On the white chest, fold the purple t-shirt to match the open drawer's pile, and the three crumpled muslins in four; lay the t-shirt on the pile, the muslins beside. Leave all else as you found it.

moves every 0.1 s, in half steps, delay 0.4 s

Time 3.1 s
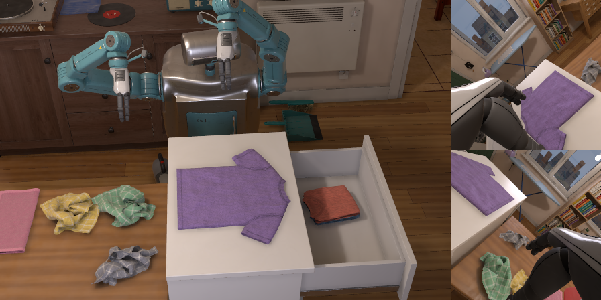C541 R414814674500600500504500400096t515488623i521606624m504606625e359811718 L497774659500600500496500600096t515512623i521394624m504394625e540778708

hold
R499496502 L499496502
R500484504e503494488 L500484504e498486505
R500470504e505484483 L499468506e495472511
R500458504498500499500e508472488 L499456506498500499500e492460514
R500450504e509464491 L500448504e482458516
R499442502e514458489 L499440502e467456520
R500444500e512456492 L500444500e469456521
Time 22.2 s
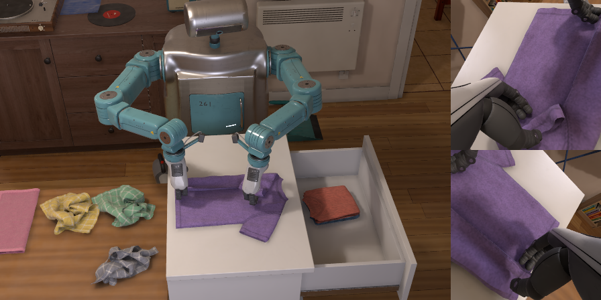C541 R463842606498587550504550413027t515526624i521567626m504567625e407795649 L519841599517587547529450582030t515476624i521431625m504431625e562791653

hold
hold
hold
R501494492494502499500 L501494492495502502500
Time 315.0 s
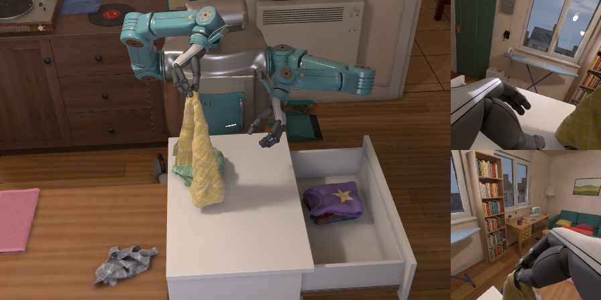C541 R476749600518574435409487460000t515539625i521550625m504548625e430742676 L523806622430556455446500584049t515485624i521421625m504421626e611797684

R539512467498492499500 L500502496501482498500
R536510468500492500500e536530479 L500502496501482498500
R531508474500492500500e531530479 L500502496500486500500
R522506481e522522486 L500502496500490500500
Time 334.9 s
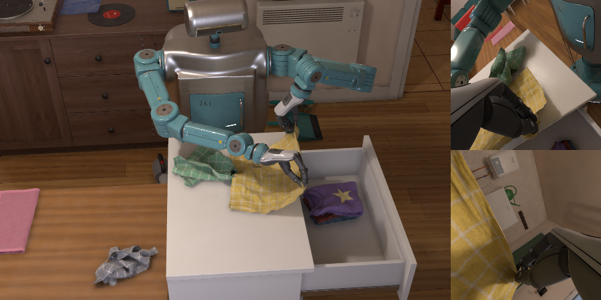C541 R556819583555564447566428481000t513539625i521549625m504549625e451808649 L553818649530595506593469518000t515461625i521451625m504453626e612795685

R519520502501502494500 L519518502
R509510500 L509510500
hold
hold
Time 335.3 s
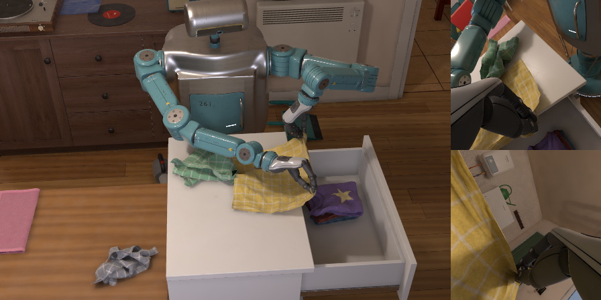C541 R563825583558561446561424479000t513539625i521549625m504549625e460816653 L560824649533594506592466517000t515461625i521451625m504453626e615798690

L500500500
hold
hold
hold
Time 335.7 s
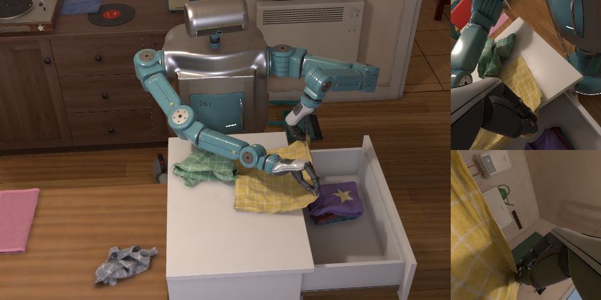C541 R565827583559560445559422478000t513539625i521549625m504549625e464817656 L562826649534594506592466517000t515461625i521451625m504453626e616799692

hold
R493496501502500501500 L494496499501500498500
R484490502503500503500 L487490501
R471484500503500503500e461494480 L476484500
R465480500505502504500e451488476 L470482500499500497500
R462480503506502505500e449484477 L467484501500500496500
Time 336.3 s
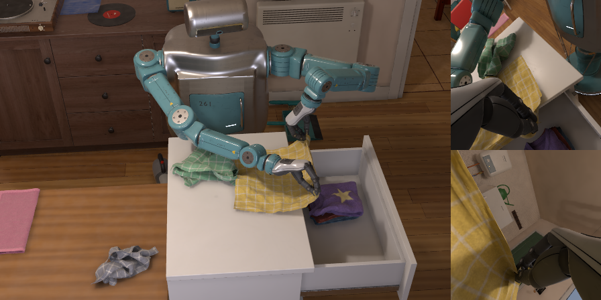C541 R565827583559560445559422478000t513539625i521549625m504549625e464817656 L562826649534594506592466517000t515461625i521451625m504453626e616799692

R462484503506500505500e451480478 L466488502502500496500
R460490502504500506500e450478480 L464490502502500496500
R460494502504502506500 L462496501
R458496501506502505500 L461498500501500498500
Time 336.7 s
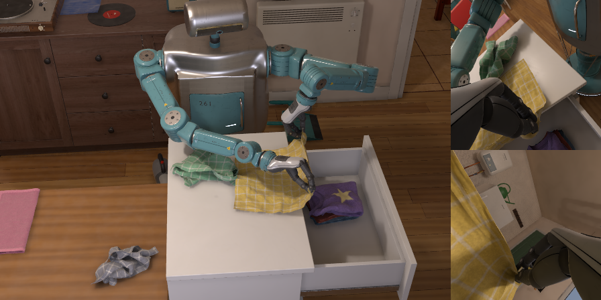C541 R560824584557563447561424476000t513539625i521549625m504549625e456817652 L558823649535593506592464517000t515461625i521451625m504453626e614798688

R457498503506500505500 L460500502501500498500
R457498503506500505500 L457500503499500497500
R459498504506500505500 L457500503500500496500e476486474
R460500502504502506500 L459500504
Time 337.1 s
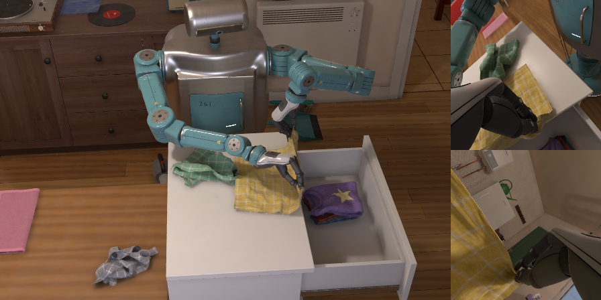C541 R551822584553567448564428473000t513539625i521549625m504549625e446813648 L550822649538592507591462517000t515461625i521451625m504453626e609796682

R460502502504502506500 L462502503501500498500
R460508502505500504500 L464508502502500496500
R460512502505500504500 L464514502
R462518503505500504500 L464518502502500496500
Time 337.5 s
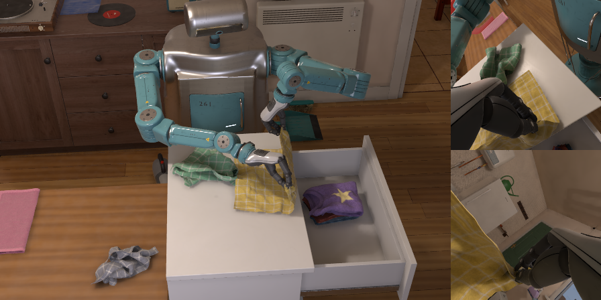C541 R543821585551570451566431470000t513540625i521549625m504549625e437811646 L543821650539592507590460517000t515461625i521451625m504453626e604794675

R463520503505500504500 L463522503
R464524502505500504500 L466524502499500497500
R464524502505502504500 L466524502500502496500
R464524502505502504500 L466524502
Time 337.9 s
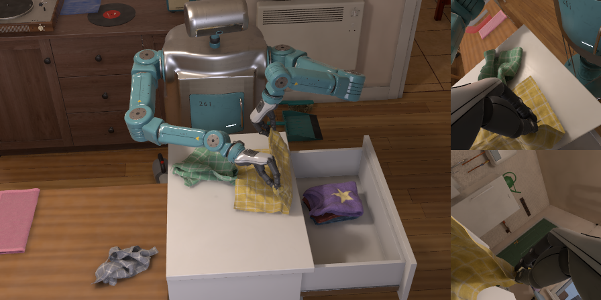C541 R534823585548574453568435467000t513540625i521549625m504549625e428810646 L534823650542590508589457517000t515461625i521451625m504453626e598793670

R466524502505500504500 L467524501502500496500
R468526503505500504500e472492503 L469526501
R469528501504500506500e474494504 L469528501499500497500
R471528502506500507500e476500505 L470530504499500497500
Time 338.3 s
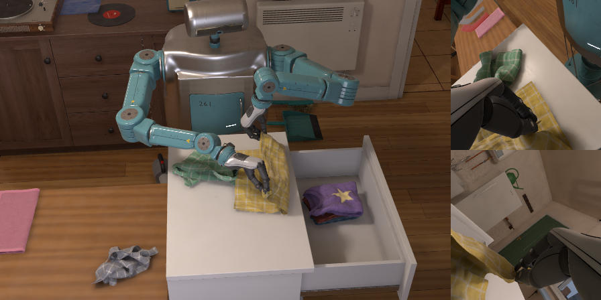C541 R526828586545577455570438464000t513540625i521549625m504549625e421811646 L527828651545589508588455516000t515461625i521451625m504453626e593794665

R472530503506500505500e478506505 L471532502500500496500
R472532503505502504500e478506505 L473534501
R475532502503502503500 L475532502501500498500
R479528502503500503500 L481526503
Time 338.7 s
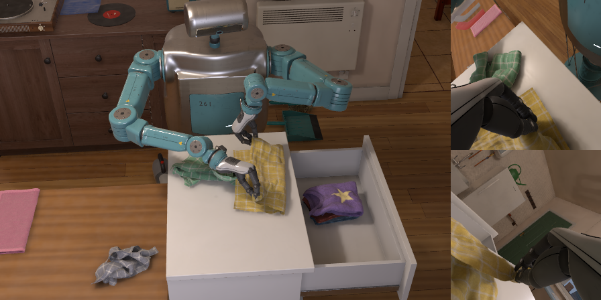C541 R519833586542580457572441462000t513540625i521549625m504549625e415810647 L520833651547588509587453516000t515461625i521451625m504453626e587795661

R487520501501500503500 L487520501
R493508501501500503500 L494512499500500500500
hold
R500500500
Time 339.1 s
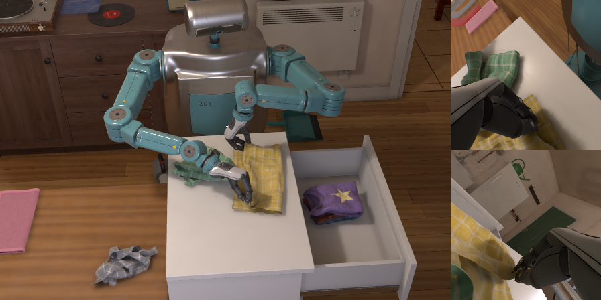C541 R513840587540582459573445460000t513540625i521549625m504549625e411812648 L514840652549587509585450516000t515461625i521451625m504453626e581798658

hold
hold
R498494499 L497496501
R494490499502500501500 L495492502
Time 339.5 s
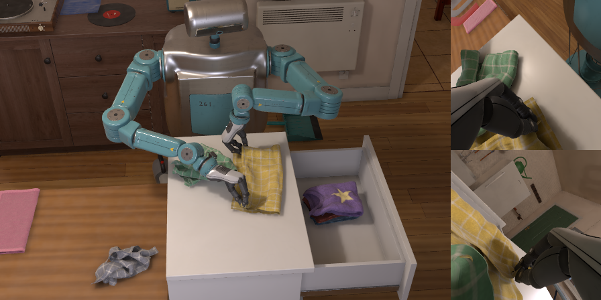C541 R511842587538583460574447459000t513540625i521549625m504549625e410812649 L512843652549587509585450516000t515461625i521451625m504453626e580799657

R489488500503502503500 L492488503
R487490501505502504500 L489490504501500498500
R487492501505500504500 L489494504
R488498501505500504500 L489500504
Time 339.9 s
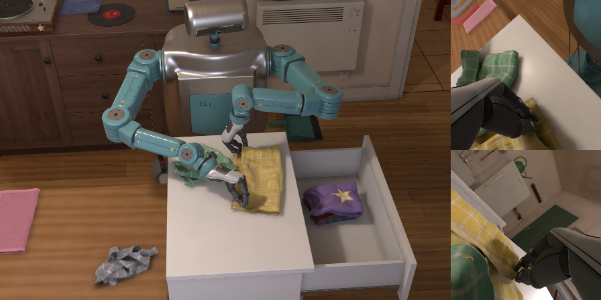C541 R511843587538583460574447459000t513540625i521549625m504549625e410812648 L512843652549587509585450516000t515461625i521451625m504453626e580799657

R489504500505500504500 L492506503
R491510500505500502500 L492510503
R491512500505500502500 L494512504
R495512502 L495512502
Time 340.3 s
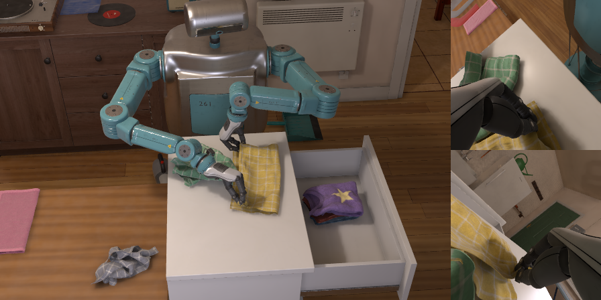C541 R508840587536585462575449457000t513540625i521549625m504549626e408808649 L510841653549586509585450516000t515461625i521451625m504453626e577798656

R497506501501500503500
hold
R500500500
hold
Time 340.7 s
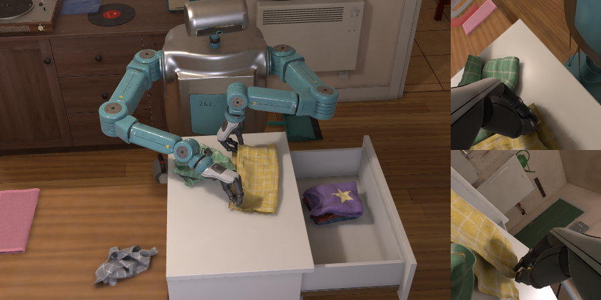C541 R506842588534588466576453456000t513540625i521549625m504549626e408806649 L509842653550586509585449516000t515461625i521451625m504453626e576799656

hold
Rt502507498i500496499m500499499 Lt501493498i500503499m500501499
Rt502499499i500504500m500506500 Lt500500499i500495501m500493500
Rt502491500i500514501m500513500 Lt500509499i500486501m500485500
Rt502488499i499517501m500516500 Lt500511499i500483500m501486500
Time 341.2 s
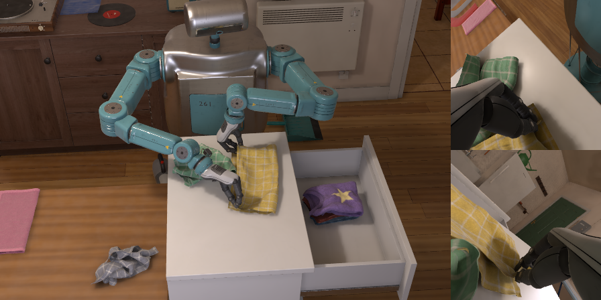C541 R506843588533588466577454455000t513540625i521549625m504549626e408806649 L508843653550586509585450515000t515461625i521451625m504453626e576799656

Rt501489500i500516500 Lt500511500i500489499m501487500
Rt500494500i500508499 Lt500506500i500492499
Lt500502500i500497500m500496500
hold
hold
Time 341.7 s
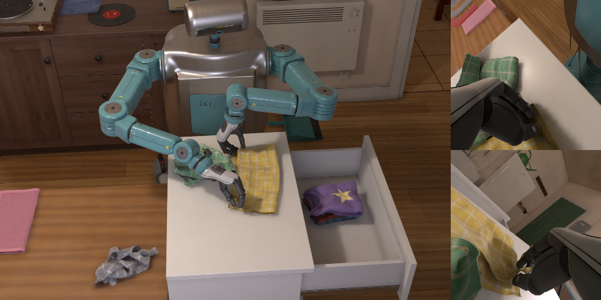C541 R506843588533588466577454455016t515531624i521562626m504563625e408806649 L508843653550586509585450516015t515469624i521438626m504439625e576799656

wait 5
R498500499505502504500 L500500500499500502500
R496498498511502509500 L500498500498500504500
R494496499517502516500e519454496 L497494501499500506500
R489496500519502522500 L497492501499500506500
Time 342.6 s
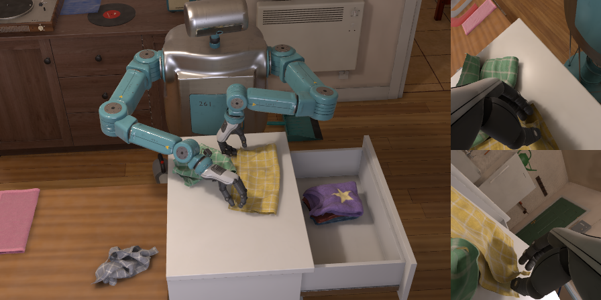C541 R506843588533588466577454455025t515527625i521567625m504567625e408806649 L508843653550586509585450516024t515473624i521434626m504434625e576799656

R485494500522502525500 L498492499499500506500
R482494501524502524500 L498490499499500508500
R476492500525502522500 L496488500498500510500
R473494501523502521500 L496486500498500510500
